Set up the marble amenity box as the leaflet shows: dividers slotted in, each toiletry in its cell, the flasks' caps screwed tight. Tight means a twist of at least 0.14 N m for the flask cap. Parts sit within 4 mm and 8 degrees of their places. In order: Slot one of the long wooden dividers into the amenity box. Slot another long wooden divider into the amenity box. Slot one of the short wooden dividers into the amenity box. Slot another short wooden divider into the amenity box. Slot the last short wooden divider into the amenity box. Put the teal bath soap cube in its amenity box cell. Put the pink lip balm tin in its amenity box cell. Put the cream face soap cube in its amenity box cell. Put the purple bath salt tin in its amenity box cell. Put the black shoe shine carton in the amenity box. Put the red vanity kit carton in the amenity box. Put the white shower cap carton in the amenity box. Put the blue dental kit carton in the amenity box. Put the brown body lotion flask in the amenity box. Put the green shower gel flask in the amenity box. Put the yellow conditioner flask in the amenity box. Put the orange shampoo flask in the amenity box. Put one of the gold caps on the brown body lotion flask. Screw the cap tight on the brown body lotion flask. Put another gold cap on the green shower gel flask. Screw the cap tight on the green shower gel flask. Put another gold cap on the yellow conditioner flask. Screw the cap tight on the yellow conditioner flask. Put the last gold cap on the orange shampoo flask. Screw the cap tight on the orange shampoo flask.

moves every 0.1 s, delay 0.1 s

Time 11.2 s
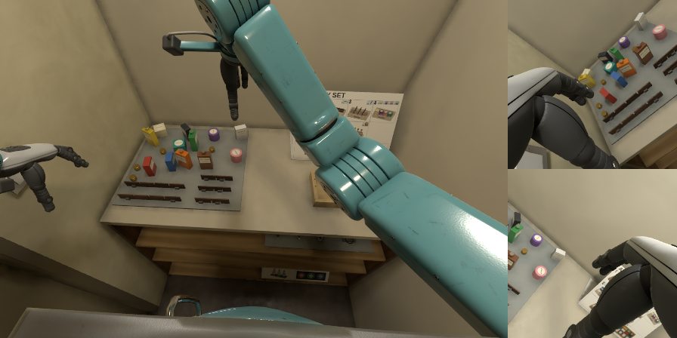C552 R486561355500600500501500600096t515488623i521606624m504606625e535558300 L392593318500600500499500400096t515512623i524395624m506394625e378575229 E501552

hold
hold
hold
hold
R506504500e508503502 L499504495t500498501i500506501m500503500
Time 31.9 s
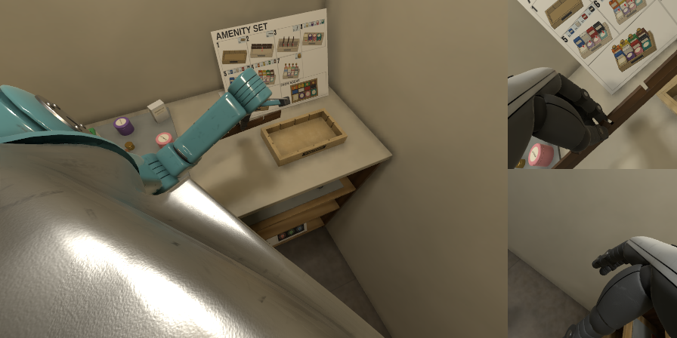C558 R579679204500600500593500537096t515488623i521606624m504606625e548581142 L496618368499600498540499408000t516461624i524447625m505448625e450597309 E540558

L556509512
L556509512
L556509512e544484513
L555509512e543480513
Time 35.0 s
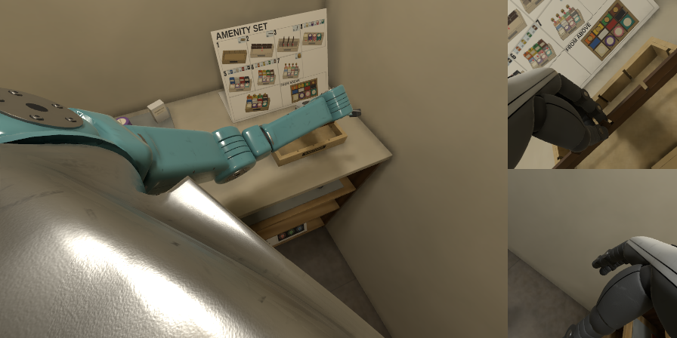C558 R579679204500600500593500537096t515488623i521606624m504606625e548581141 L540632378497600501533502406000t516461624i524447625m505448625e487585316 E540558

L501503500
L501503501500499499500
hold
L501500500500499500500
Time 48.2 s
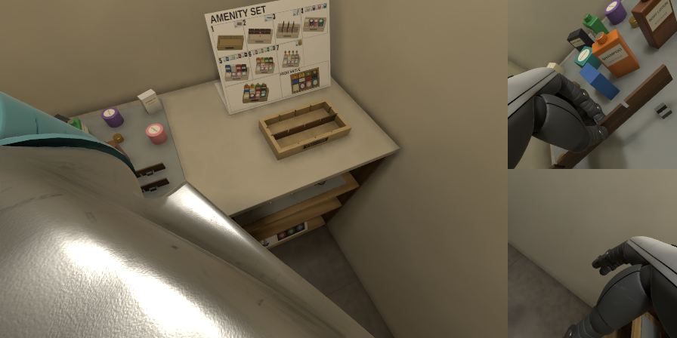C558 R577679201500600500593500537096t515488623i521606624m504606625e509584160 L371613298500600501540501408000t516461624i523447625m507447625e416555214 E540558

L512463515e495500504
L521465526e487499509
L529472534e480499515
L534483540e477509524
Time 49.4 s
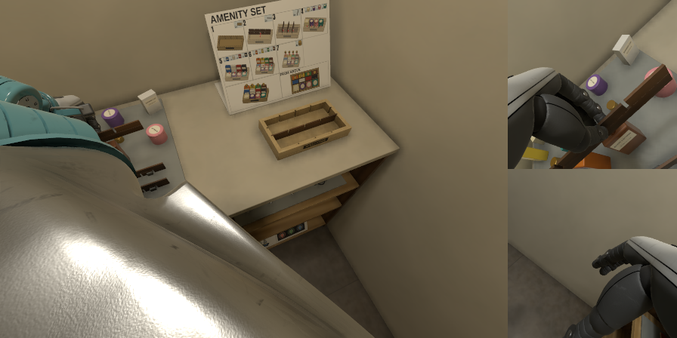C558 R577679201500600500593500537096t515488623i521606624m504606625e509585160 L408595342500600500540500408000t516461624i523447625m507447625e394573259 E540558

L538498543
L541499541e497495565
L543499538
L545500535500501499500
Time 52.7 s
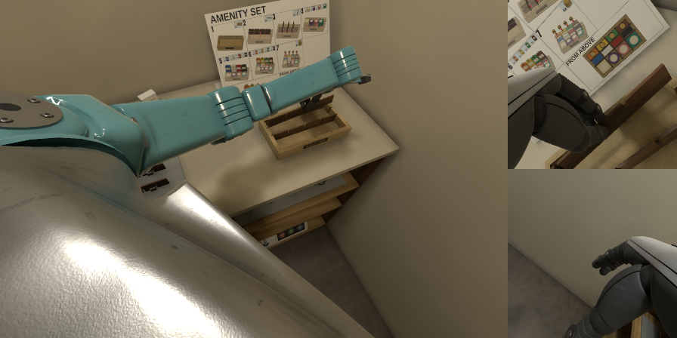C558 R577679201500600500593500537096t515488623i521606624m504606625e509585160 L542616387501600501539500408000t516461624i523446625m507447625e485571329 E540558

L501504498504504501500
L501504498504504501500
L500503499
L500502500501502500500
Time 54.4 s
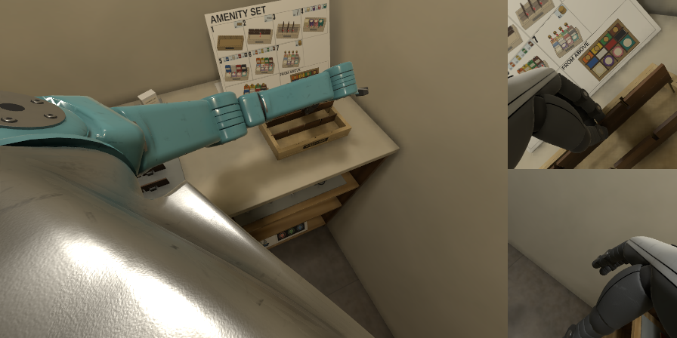C558 R577679201500600500593500537096t515488623i521606624m504606625e509585160 L542619387499600507533507406000t516461624i523446625m507448625e483574329 E540558

L499503499500499501500
hold
L500501500500499500500
L500500501
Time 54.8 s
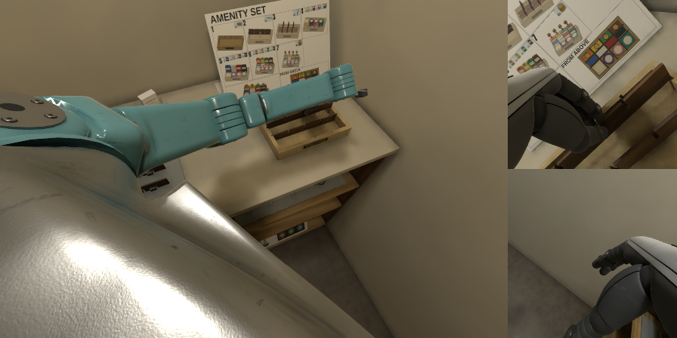C558 R577679201500600500593500537096t515488623i521606624m504606625e509585160 L541620387499600507534507406000t516461624i523446625m507448625e483574328 E540558

hold
L501500500
L501501499499501500500
L500501498
L500501499
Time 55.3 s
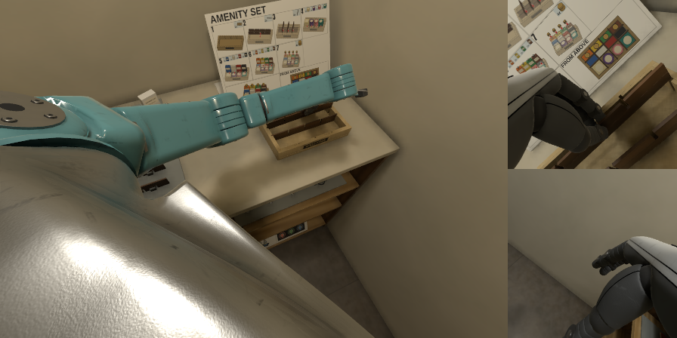C558 R577679201500600500593500537096t515488623i521606624m504606625e509585160 L542620386499600507533507406000t516461624i523446625m507447625e483574328 E540558

L500503501500500501500
L501503501
hold
hold
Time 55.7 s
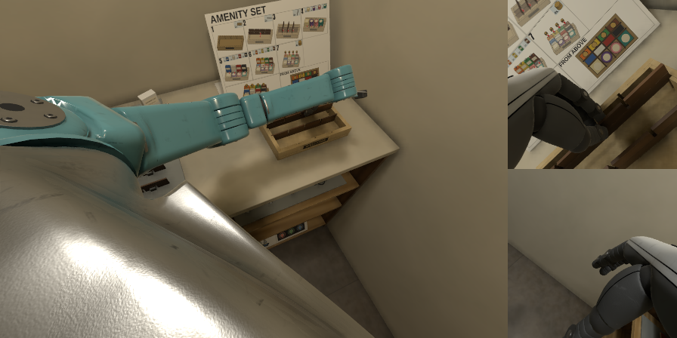C558 R577679201500600500593500537096t515488623i521606624m504606625e509585160 L542622386498600506533507406000t516461624i523446625m507448625e484574328 E540558

hold
L500501500
L500503500500500501500
L500505500
L500505500
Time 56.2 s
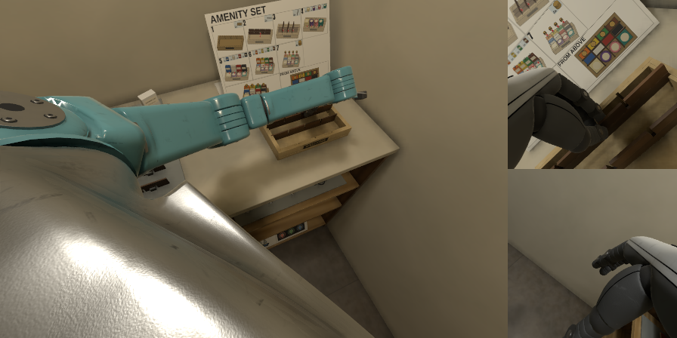C558 R577679201500600500593500537096t515488623i521606624m504606625e509585160 L542623387497600506533507406000t516461624i523446625m507448625e485574328 E540558

L500506500
L500506500
L500506500
L500506500
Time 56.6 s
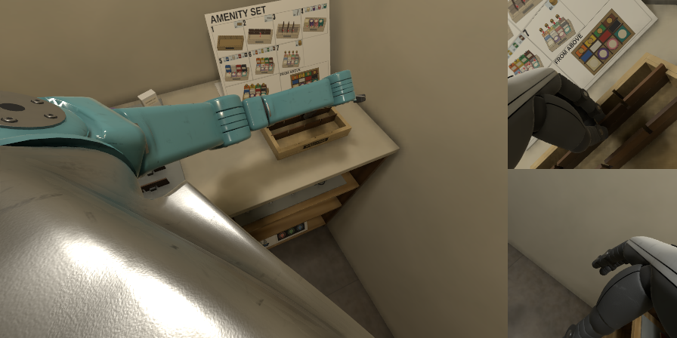C558 R577679201500600500593500537096t515488623i521606624m504606625e509585160 L542625387497600506533507406000t516461624i523446625m507448625e485574327 E540558

L500506500
L500506500
L500504500
hold
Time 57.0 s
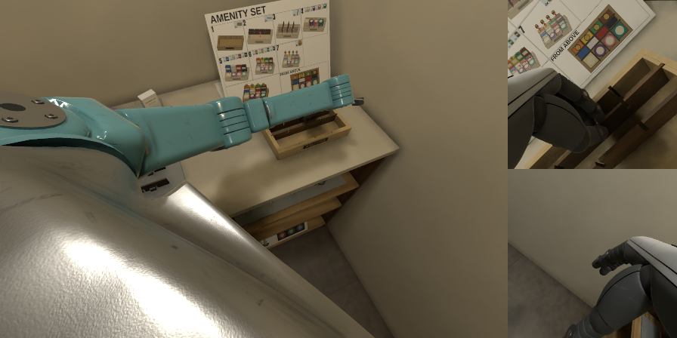C558 R577679201500600500593500537096t515488623i521606624m504606625e509585160 L542627387497600507533507406000t516461624i523446625m507448625e486574327 E540558

hold
Lt501492498i499504499m499504498
L500500500t500501500i500501500m500501500
L500499500i500499500m500499500
L500498500499500500500t500501500i500498500m500498500
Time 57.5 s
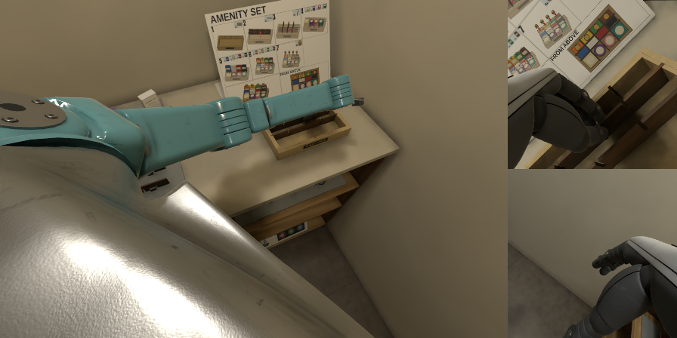C558 R577679201500600500593500537096t515488623i521606624m504606625e509585160 L542627387497600507533507406001t516462624i524446625m507447625e486574327 E540558

L500493500t500501500i500498500m500498500
L500485500t500502500i500497500m500497500
L500472501t500509500i500492500m500490500
L500460501t500508500i500492500
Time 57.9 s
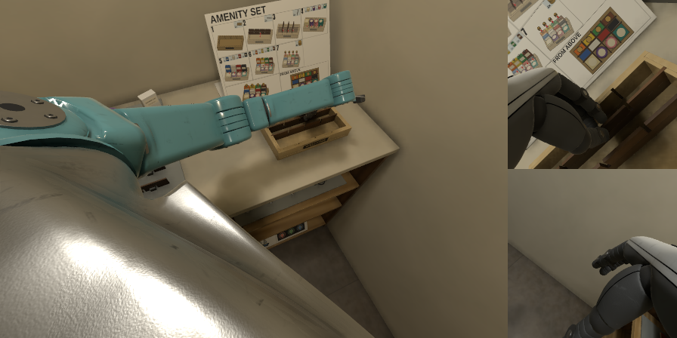C558 R577679201500600500593500537096t515488623i521606624m504606625e509585160 L542623386497600506533506406006t516464624i524442625m507443625e485573328 E540558

L500451500i500494500
L500448500
L500450501e501481512
L500455500e502481511
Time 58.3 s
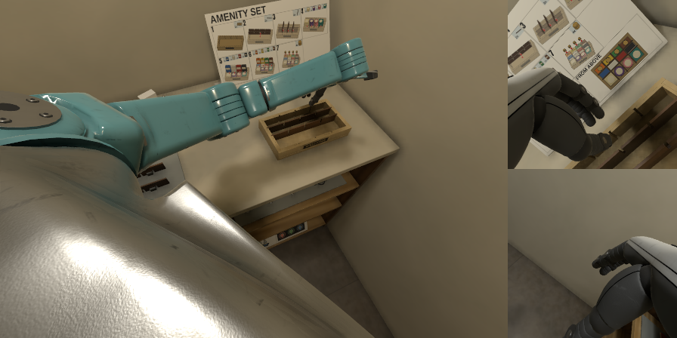C558 R577679201500600500593500537096t515488623i521606624m504606625e509585160 L542602387498600506533506406021t515471624i524435625m507435625e484567333 E540558

L500467500
L500479500
L500490500
hold
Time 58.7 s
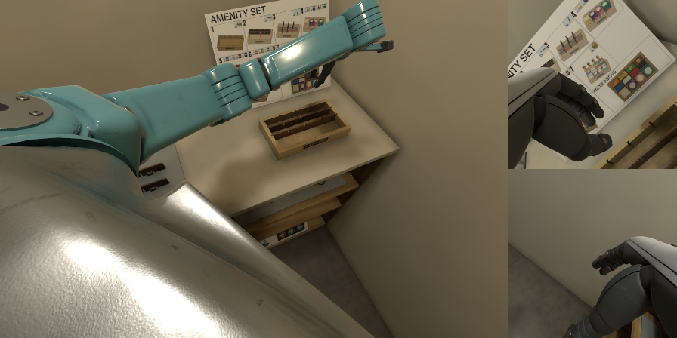C558 R577679201500600500593500537096t515488623i521606624m504606625e509585160 L542590387497600506533506406021t516471624i524435625m507435625e485563335 E540558

hold
hold
L501500500e504505495
Le508511489
Le510513486
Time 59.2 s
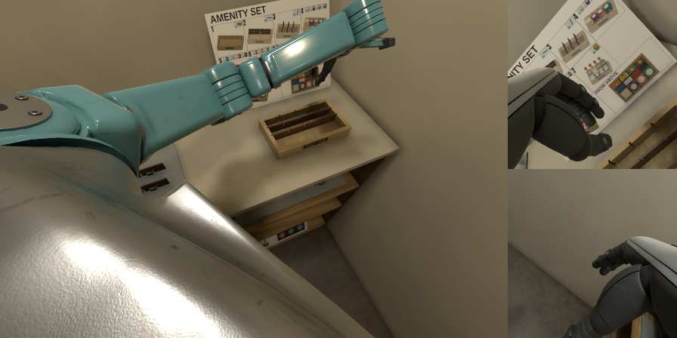C558 R577679201500600500593500537096t515488623i521606624m504606625e509585160 L542590387497600506533506406021t516471624i524435625m507435625e487565333 E540558

Le511513485
Le512512484
hold
L500500500
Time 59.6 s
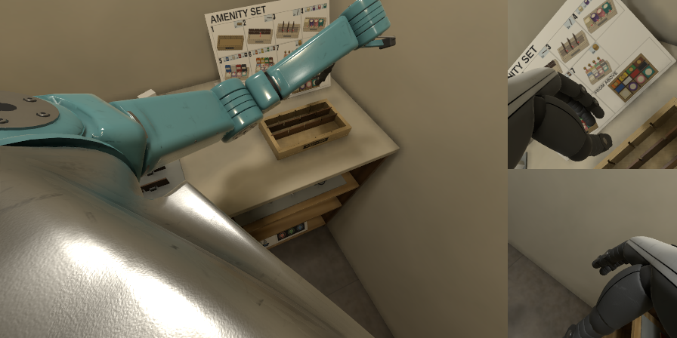C558 R577679201500600500593500537096t515488623i521606624m504606625e509585160 L542590387498600505533506406021t516471624i524435625m507435625e491569327 E540558

hold
hold
hold
L493500498
L484501495500501500500
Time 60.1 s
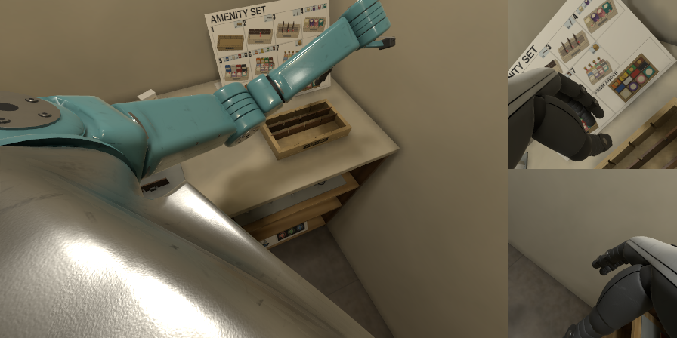C558 R577679201500600500593500537096t515488623i521606624m504606625e509585160 L542590387497600506533506406021t516471624i524435625m507435625e490570327 E540558

L470505491500504500500
L460507487500508500500
L457508487500514500500
L461508488499518500500
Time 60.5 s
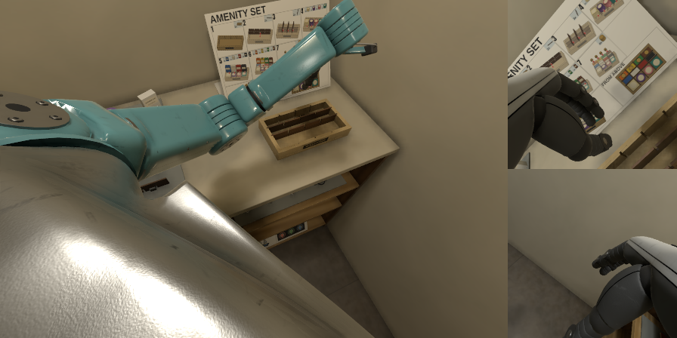C558 R577679201500600500593500537096t515488623i521606624m504606625e509585160 L529592382498600506525507403021t516471624i524435625m507435625e474580327 E540558

L467507489499520500500
L472505489499520501500
L474505489499520501500
L475505490499520500500
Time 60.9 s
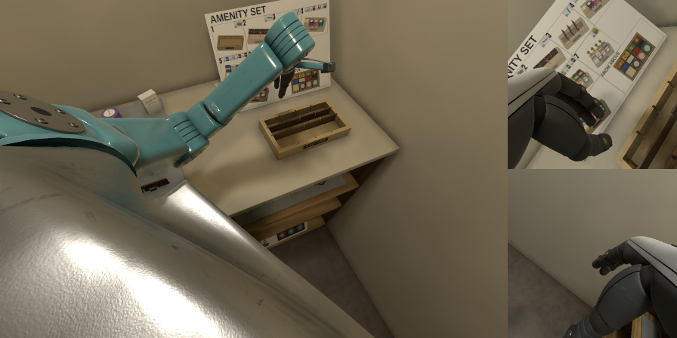C558 R577679201500600500593500537096t515488623i521606624m504606625e509585160 L515594377499600506496506400021t516471624i524435625m507435625e455586324 E540558

L475505489499520500500
L475505488499520500500
L476506487499520500500
L476506487499520500500
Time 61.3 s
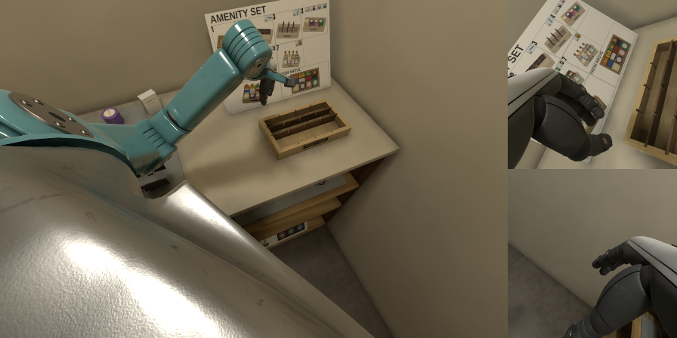C558 R577679201500600500593500537096t515488623i521606624m504606625e509585160 L505596373501600505468505406021t516471624i524435625m507435625e437587320 E540558

L477505487499519500500
L477505486500519500500
L477505485500520500500
L477505485499520501500
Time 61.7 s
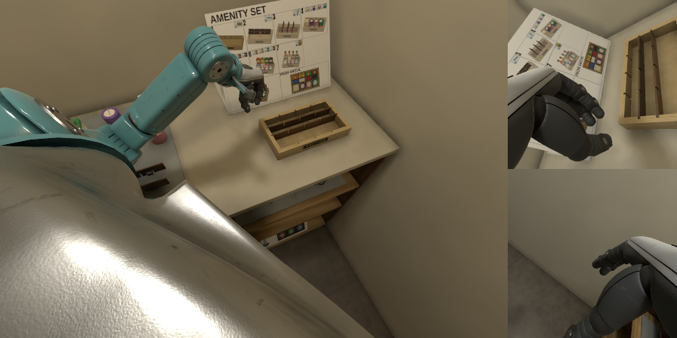C558 R577679201500600500593500537096t515488623i521606624m504606625e509585160 L495599367502600505442505419021t516471624i524435625m507435625e420584314 E540558

L478505485499520501500e470491483
L478505485499520500500
L478505484499520500500
L478505484500520501500
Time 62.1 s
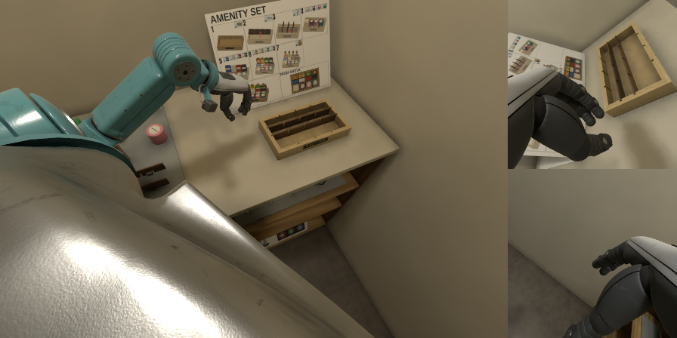C558 R577679201500600500593500537096t515488623i521606624m504606625e509585160 L486601360503600503421504439021t516471624i524435625m507435625e408580307 E540558

L479506483500520501500
L479506483499520501500
L479506483499520501500
L479505483499520501500
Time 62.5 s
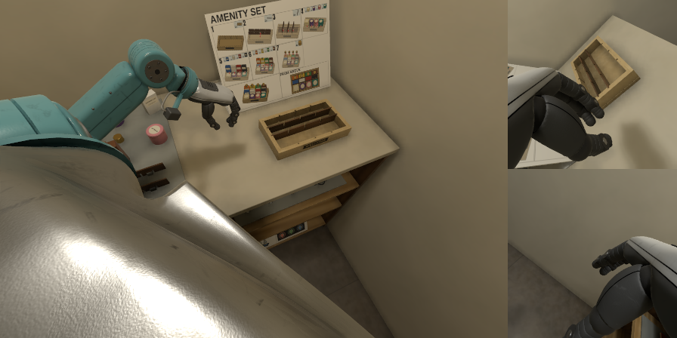C558 R577679201500600500593500537096t515488623i521606624m504606625e509585160 L477603353503600502407503464021t516471624i524435625m507435625e401576300 E540558

L479506483500520501500
L480506483500520501500
L480506482499520501500
L480505482499520500500
